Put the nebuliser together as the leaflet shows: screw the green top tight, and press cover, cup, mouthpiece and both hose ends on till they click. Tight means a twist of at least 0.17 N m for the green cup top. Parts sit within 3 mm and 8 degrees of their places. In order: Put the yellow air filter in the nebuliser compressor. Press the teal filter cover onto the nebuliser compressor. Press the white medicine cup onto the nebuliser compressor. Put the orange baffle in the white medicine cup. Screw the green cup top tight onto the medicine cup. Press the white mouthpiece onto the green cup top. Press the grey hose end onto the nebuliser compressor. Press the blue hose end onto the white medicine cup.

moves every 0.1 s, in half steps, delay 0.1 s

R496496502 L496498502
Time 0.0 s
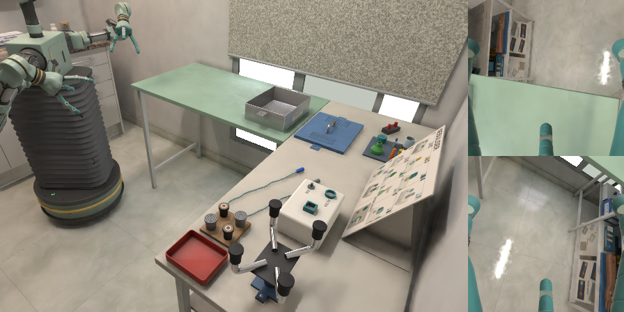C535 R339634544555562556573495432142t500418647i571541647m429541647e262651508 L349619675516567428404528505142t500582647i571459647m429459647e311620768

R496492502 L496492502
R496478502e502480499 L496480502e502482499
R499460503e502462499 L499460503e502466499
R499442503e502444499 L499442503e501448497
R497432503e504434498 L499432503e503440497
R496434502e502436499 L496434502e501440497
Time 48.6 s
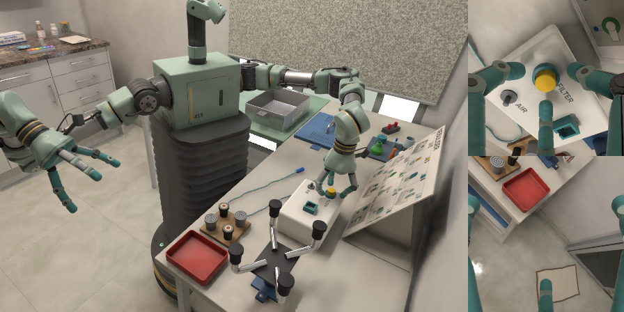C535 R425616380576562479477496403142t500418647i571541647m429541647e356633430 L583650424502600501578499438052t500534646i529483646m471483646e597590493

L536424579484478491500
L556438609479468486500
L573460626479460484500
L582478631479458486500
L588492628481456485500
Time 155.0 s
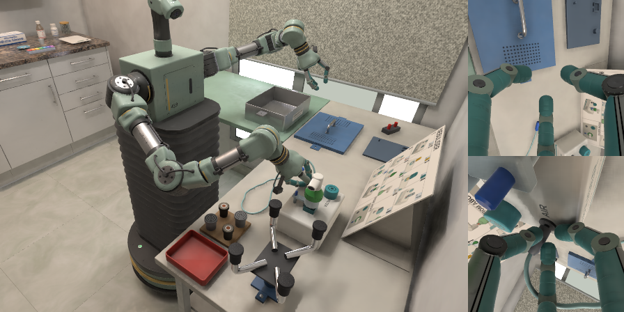C535 R566652433568571518463512592012t500488647i517510647m492508645e462640416 L594614550557582491582443492037t500527646i523487646m477487647e548591620

R500500500
hold
R500500500
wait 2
R500498500t500488499i503501500m486504502
R500496500t500484499i504502500m482506502
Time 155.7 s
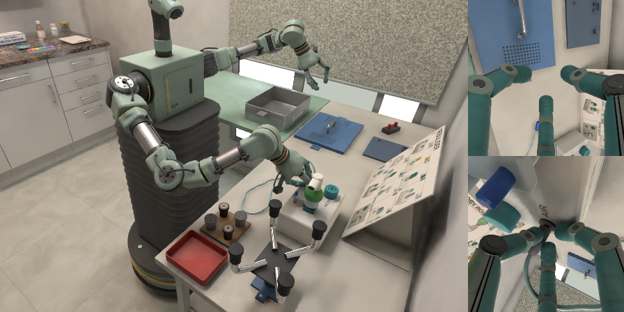C535 R566652433568571518463512592014t500486646i517510647m492508644e463639416 L594614549557582491582443492037t500527646i523487646m477487647e548591620

R503490500t500483499i504502500m479507503
R500484500t500494500i505503500m485505501
R497482500t500502501i504502501m491504501
R494482499t500504501i502501500m496502500
Ri500500501m500501500
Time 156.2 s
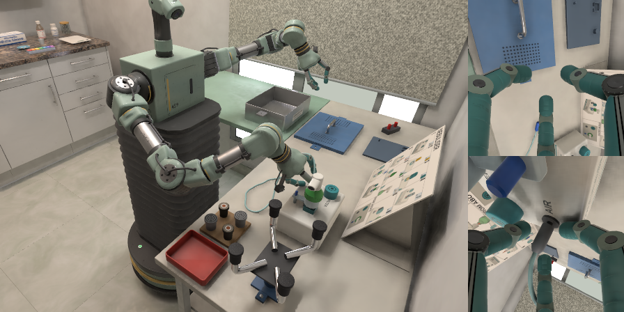C535 R567650433568571518463512592040t500474647i522513647m471515647e463638415 L594614549557582491582443492037t500527646i523487646m477487647e548591620

R496492501i499500500m502500500
Rm504499500
Rm504499500
Rm504498500
Rm504498500
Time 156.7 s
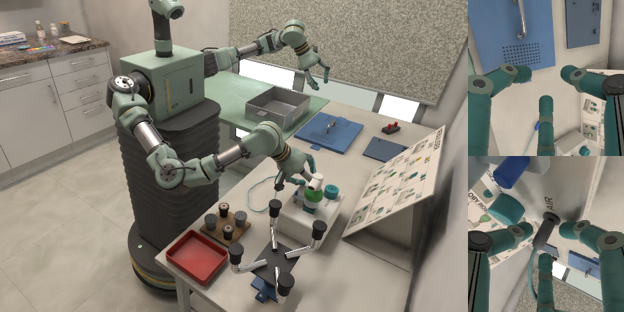C535 R567650433568571518463512592036t500475647i521513647m476513647e463637415 L594614549557582491582443492037t500527646i523487646m477487647e548591620

hold
Rm502499500
hold
hold
hold
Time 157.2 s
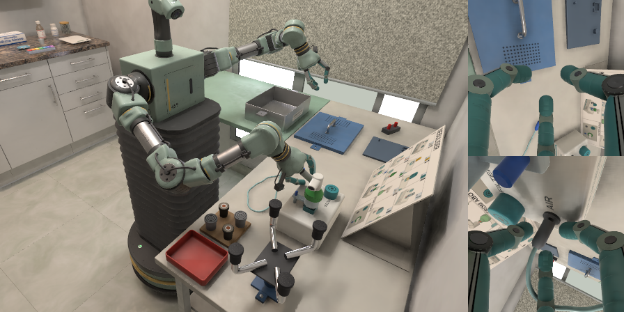C535 R567650433568571518463512592034t500475647i521513647m478512647e463637415 L594614549557582491582443492037t500527646i523487646m477487647e548591620

R502494499497500515500
R506490501492500530500
R511484501488500541500e565394519
R513484503487500547500e568384532
R513484500487500547500e574384548
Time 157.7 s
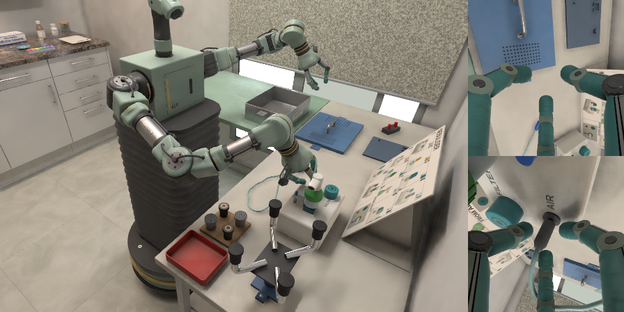C535 R569649433549586514460508591033t500475647i521513647m479512647e472624417 L594614549557582491582443492037t500527646i523487646m477487647e548591620

R510484499487500544500
R504486499492500530500
hold
hold
Rm500501500
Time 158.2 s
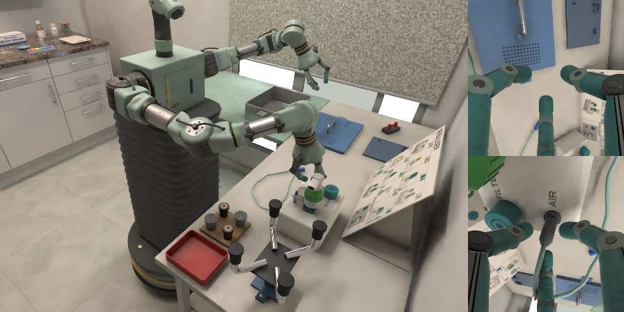C535 R570648433534594510459505591033t500475647i521513647m479512647e481610425 L594614550557582491582443492037t500527646i523487646m477487647e548591620

hold
hold
hold
Rm499500500
R496498501
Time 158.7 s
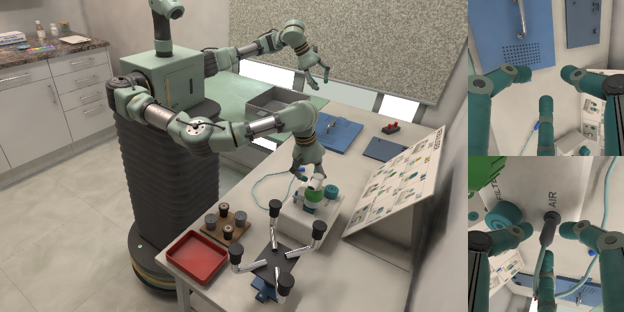C535 R570648433533594509459505591033t500475647i521513647m479513647e481610425 L594614549557582491582443492037t500527646i523487646m477487647e548591620

R496498501m499499500
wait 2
Rt500505500i496497500m504497500
hold
Rt500506500i496497500m505498500
Rt500505500i495497500m505498500
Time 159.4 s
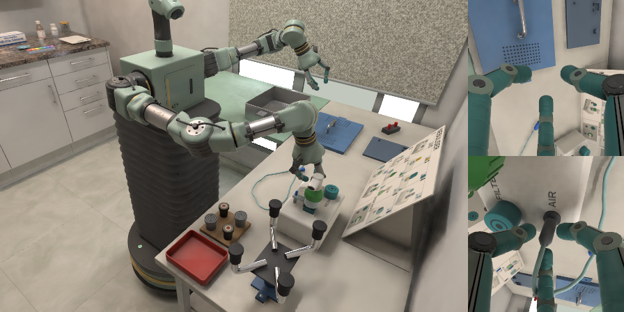C535 R570648433534594509459505591024t500480647i518510647m482510647e481610425 L594614549557582491582443492037t500527646i523487646m477487647e548591620

Rt500505500i495497500m505498500
Rt500505500i495497500m505497500
Rt500505500i495497500m505497500
Rt500501500i495497500m505497500
Rt500508496i490494495m510494495
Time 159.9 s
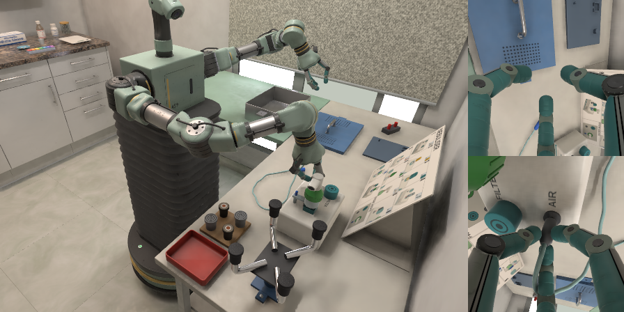C535 R570648433534594509459505591013t500485648i513507648m488507648e481610425 L594614549557582491582443492037t500527646i523487646m477487647e548591620

Rt500521488i475486482m524486482
Rt500531480i465480468m535480468
Rt500532479i463479466m536479466
Rt500531479
R496504501
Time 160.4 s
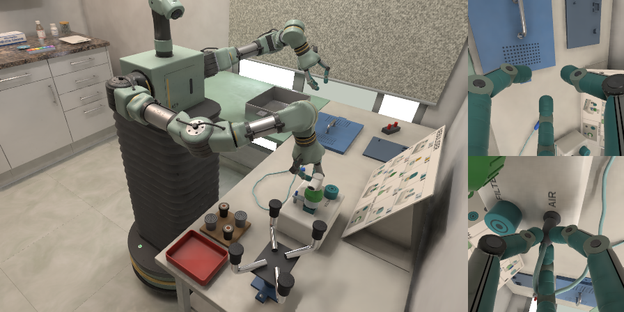C535 R570648433533594509459505591009t500488646i511506647m490507646e481610425 L594614549557582491582443492037t500527646i523487646m477487647e548591620

R496510501
R496514501
R497520500
R497524500
R497526500
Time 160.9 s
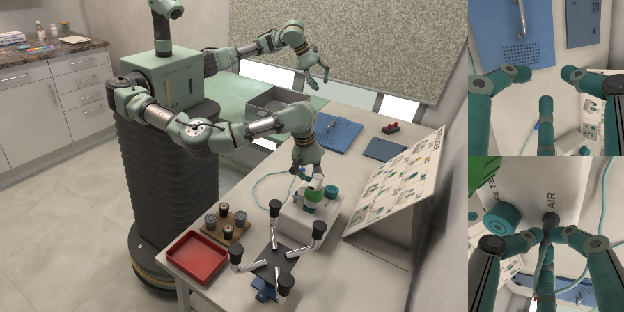C535 R569649433534594509459506591009t500488646i511506646m489507646e481611425 L594614550557582490582443492037t500527646i523487646m477487647e548591620

hold
hold
R498514501
R498510501
R498510501500500503500
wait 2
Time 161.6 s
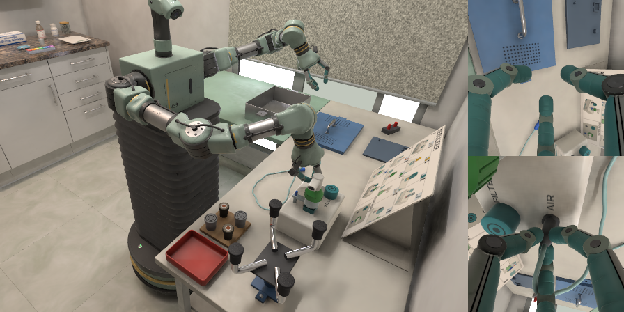C535 R569649433534594509459506591009t500488646i511506646m489506646e481611425 L594614549557582491582443492037t500527646i523487646m477487647e548591619

hold
R497508500t500526482i468482472m532481472
R498506501t500511492i485491488m516491488
R498500501t500493499i504502498m496502498
R497494500t500488501i511506501m490506501
Rt500487501i512507501m489507501
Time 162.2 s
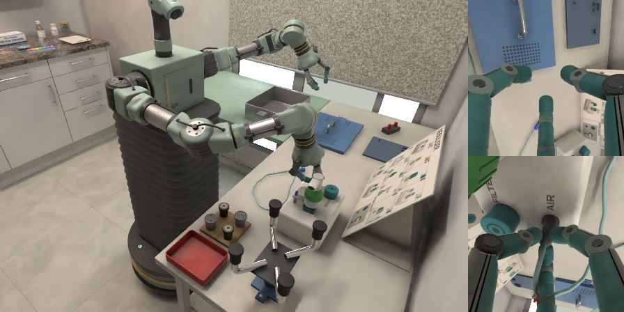C535 R570650433533594509459505591014t500484645i513507645m487507645e481611425 L594614549557582491582443492037t500527646i523487646m477487647e548591620

R496490501t500492502i509506502m489506502
Rt500498501i503502501m492504501
R496494501t500501500
Ri499499500
hold
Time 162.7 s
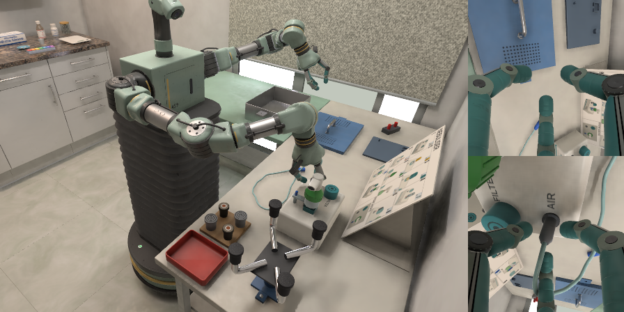C535 R570649433533594509459505591037t500475647i522513647m475514647e481610425 L594614550557582491582443492037t500527646i523487646m477487647e548591620

Rm500499500
Rm501499500
R494492499t500501500i498499500m504498500
R487480497t500503499i495497498m504498498
R478464495t500501500i499500500m501499500
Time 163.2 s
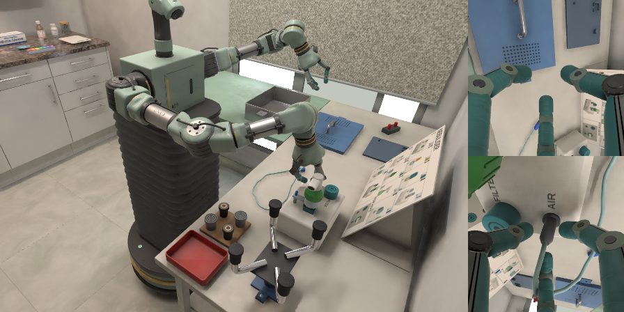C535 R570648433533594509459505591033t500476646i521512647m477513647e481610425 L594614549557582491582443492037t500527646i523487646m477487647e548591620

R471446493m502499500
R464432494499498498500
R459424501496490498500
R453430513491476495500
R454452533482456491500
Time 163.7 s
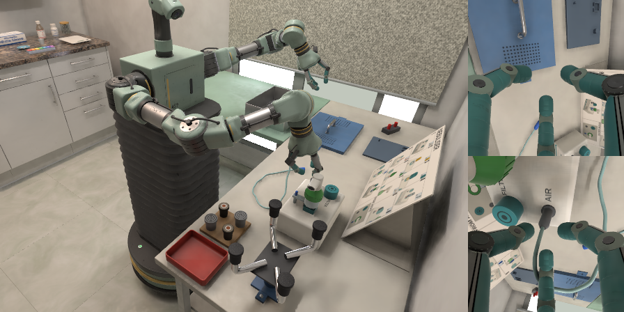C535 R564637432534594509456507590031t500477646i520512647m480512646e476603419 L594614549557582491582443492037t500527646i523487646m477487647e548591620

R454476548474440488500
R457494557470430486500
R456498560469426484500
R456500560469426484500e482514481
R455500561469426484500
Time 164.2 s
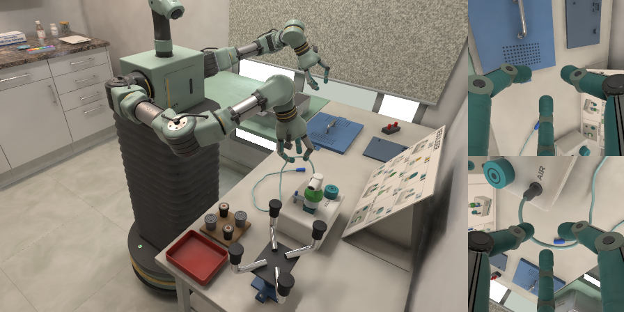C535 R554633444540592507422530554031t500477646i520512647m480512646e470603413 L594614549557582491582443492037t500527646i523487646m477487647e548591620

R458500561469426484500
R459502560469426484500
R467506557466426484500
R475510555464428485500
R487516550462430485500
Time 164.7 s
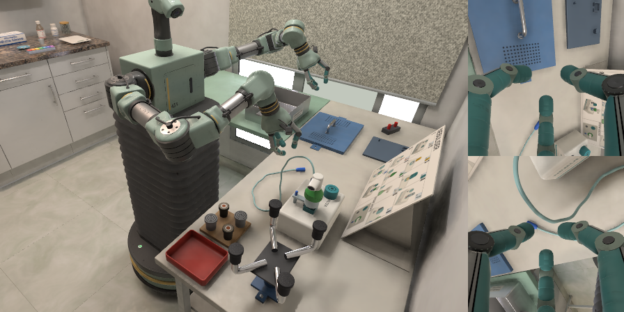C535 R548634456546588508411546498031t500477646i520512647m480512646e467604411 L594614549557582491582443492037t500527646i523487646m477487647e548591620

R496520548459430485500
R502522546459432485500
R504524546459432485500
R506526545459432485500
R506526545456432485500
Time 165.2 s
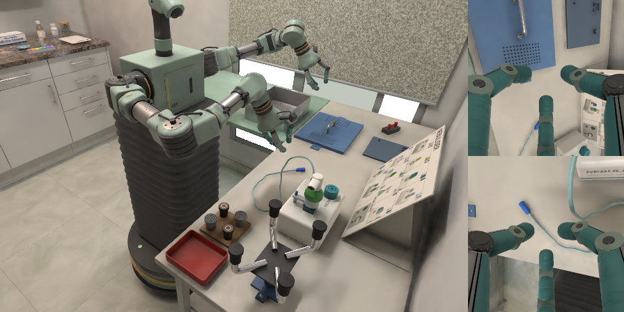C535 R548638465551586506428547448031t500477646i520512647m480512646e469602413 L594614550557582491582443492037t500527646i523487646m477487647e548591620

R506526542456432485500
R506526542456432485500
R506526542457432483500
R507526543457432483500
R511528541456432485500
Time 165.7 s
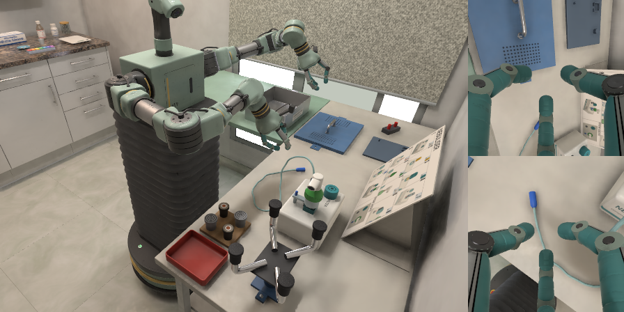C535 R551644474558581507469529410031t500477646i520512647m480512646e473601416 L594614549557582491582443492037t500527646i523487646m477487647e548591620

R519532539455434483500
R530538532453436484500
R540544529452436483500
R550550526450438484500e534514537
R553554523449438483500e532524536
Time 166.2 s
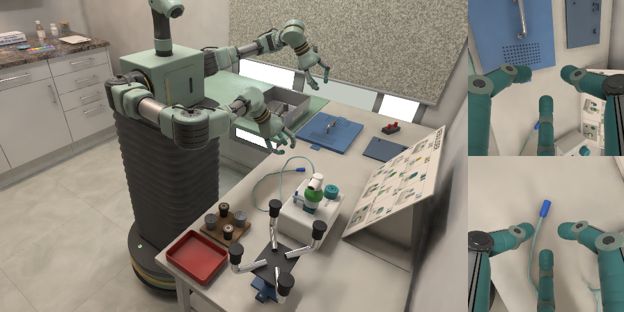C535 R558653482564577509522493403031t500477646i520512647m480512646e478601421 L594614549557582491582443492037t500527646i523487646m477487647e548591620

R554558520452442483500e533524540
R548556517459450485500e528526534
R530554511474468491500
R512542505486484496500
R501524502
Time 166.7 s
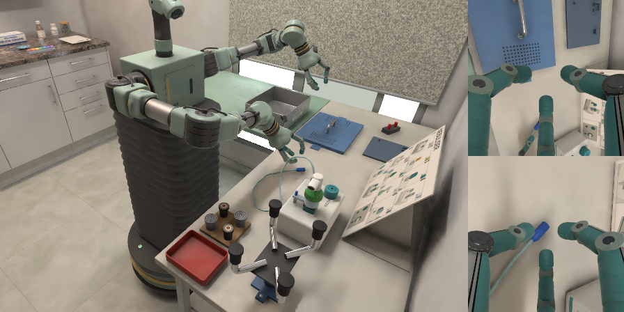C535 R567664485567574509548467418031t500477646i520512647m480512646e483606427 L594614550557582491582443492037t500527646i523487646m477487647e548591620

R497510500499498498500
R497502500
hold
hold
hold
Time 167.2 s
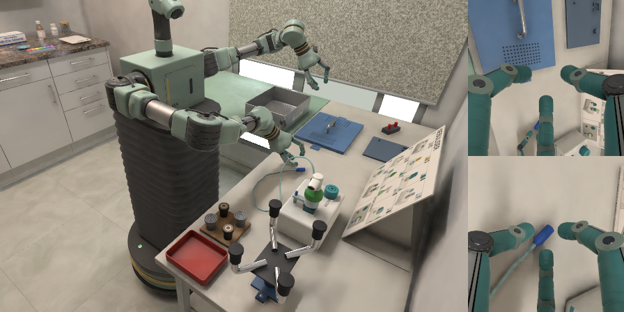C535 R567667485567573510549466420031t500477646i520512647m480512646e483607427 L594614549557582491582443492037t500527646i523487646m477487647e548591620

hold
hold
R496496498
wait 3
R508508488
R519518479
R522528476
R516528482
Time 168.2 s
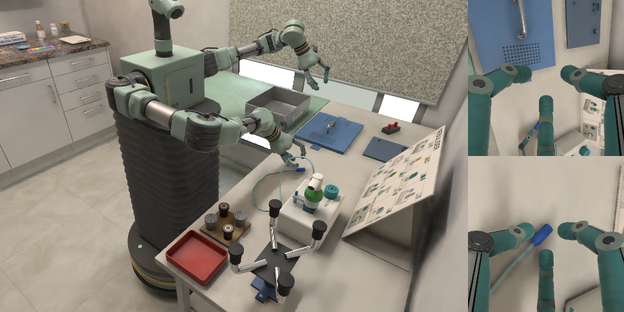C535 R569669483567573510549466420031t500477646i520512647m480512646e483609427 L594614550557582491582443492037t500527646i523487646m477487647e548591620

R507528489
R502524496
R499518498
R497514500
hold
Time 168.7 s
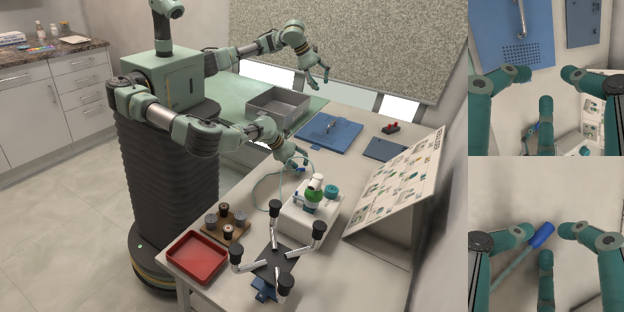C535 R571674482567573510549466420030t500477646i520512647m480512646e483613428 L594614549557582491582443492037t500527646i523487646m477487647e548591620

hold
R497504497500502500500
Rt500498501
Rt500497501
hold
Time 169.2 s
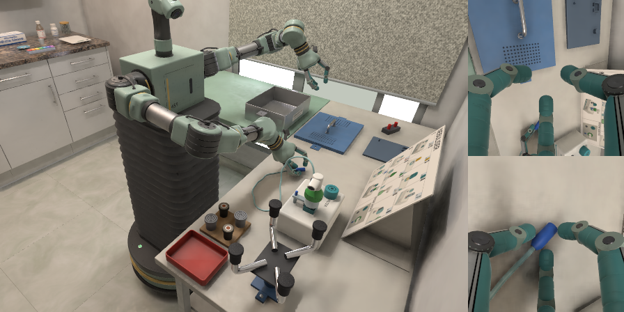C535 R571675482568573510548466419029t500478646i520512647m480512646e483614428 L594614550557582491582443492037t500527646i523487646m477487647e548591619

Rt500503501i496498500m511493499
Rt500514500m514491496
Rt500516498i497498500m514491495
Rm516490491
Rm515486489
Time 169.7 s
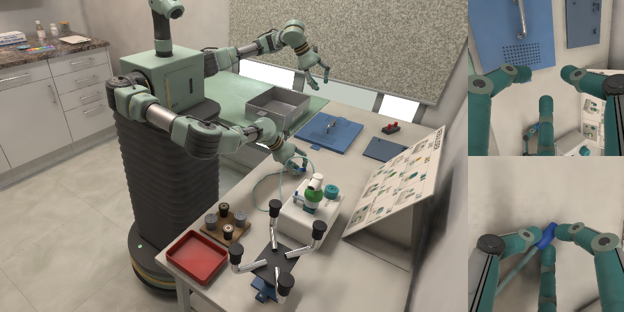C535 R571675482568573510548466419016t500487647i517510647m489511646e483614428 L594614549557582491582443492037t500527646i523487646m477487647e548591619

Rt500507497
Rm510484491
Rt500508497m506485494
Rt500509496m503485495
Rt500510496m502486496
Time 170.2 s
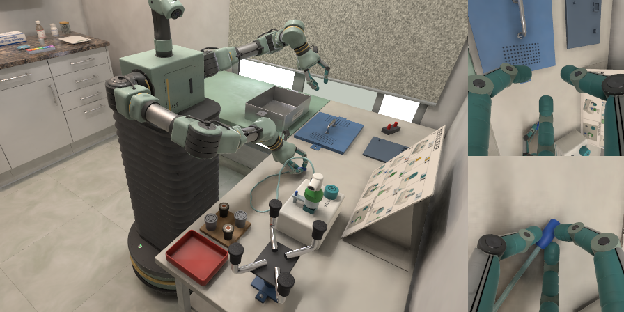C535 R571675481568573509548466419014t500486648i517510647m495511644e483614428 L594614549557582491582443492037t500527646i523487646m477487647e548591620

hold
hold
R496490501
R496476501
R496456501
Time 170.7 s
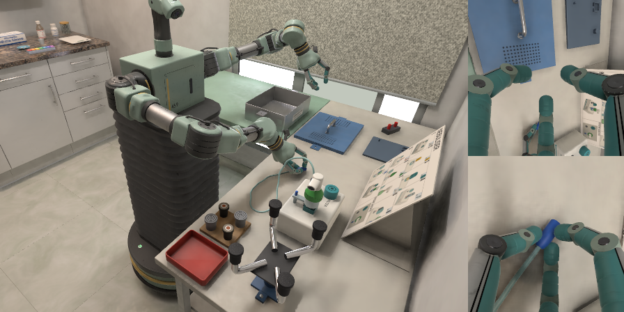C535 R571673481568573509548466419015t500485648i517510647m494510644e483613428 L594614549557582491582443492037t500527646i523487646m477487647e548591620

R497442500
R497452500
hold
hold
hold
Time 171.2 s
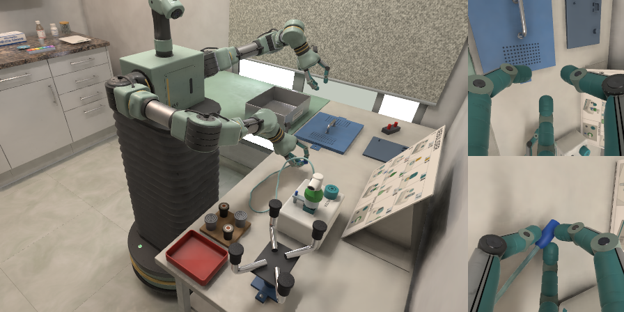C535 R571667482568573509548466419015t500485648i517510647m494510644e483607427 L594614550557582491582443492037t500527646i523487646m477487647e548591620

hold
R478474495514518501500
R461452491531536503500
R446434485542550504500
R445432484548556504500
R446438480548556504500
